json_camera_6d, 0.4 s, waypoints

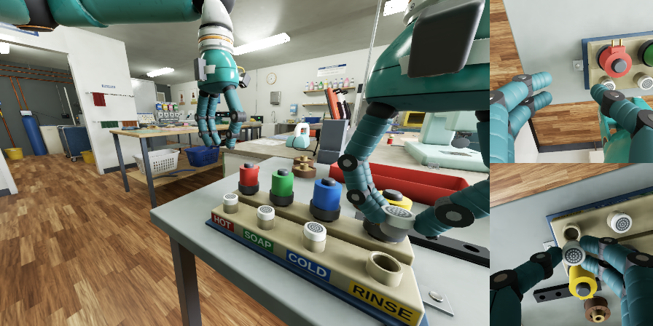R 142 43 148, 0 96 29, -67 -21 71, 16, tips 0 -17 145, 12 16 146, -12 17 146. L -48 -47 323, 1 96 27, 71 19 -68, 40, tips 0 29 146, 12 -28 147, -12 -28 147. Base. Camera 187, 0 -96 -28
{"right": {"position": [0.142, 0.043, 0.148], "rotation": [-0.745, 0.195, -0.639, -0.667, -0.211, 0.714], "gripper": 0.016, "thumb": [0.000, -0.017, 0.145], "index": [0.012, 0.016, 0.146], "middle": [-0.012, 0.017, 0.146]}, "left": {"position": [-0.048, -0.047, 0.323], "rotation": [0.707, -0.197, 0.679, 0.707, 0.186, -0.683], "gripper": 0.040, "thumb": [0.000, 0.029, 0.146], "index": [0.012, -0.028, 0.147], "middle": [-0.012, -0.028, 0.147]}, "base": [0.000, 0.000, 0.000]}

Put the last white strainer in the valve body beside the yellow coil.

{"right": {"position": [0.142, 0.056, 0.149], "rotation": [-0.746, 0.195, -0.637, -0.666, -0.212, 0.715], "gripper": 0.001, "thumb": [0.000, -0.010, 0.143], "index": [0.012, 0.011, 0.145], "middle": [-0.012, 0.012, 0.145]}, "left": {"position": [-0.048, -0.047, 0.323], "rotation": [0.707, -0.197, 0.679, 0.707, 0.186, -0.682], "gripper": 0.040, "thumb": [0.000, 0.029, 0.146], "index": [0.012, -0.028, 0.146], "middle": [-0.012, -0.028, 0.147]}, "base": [0.000, 0.000, 0.000]}
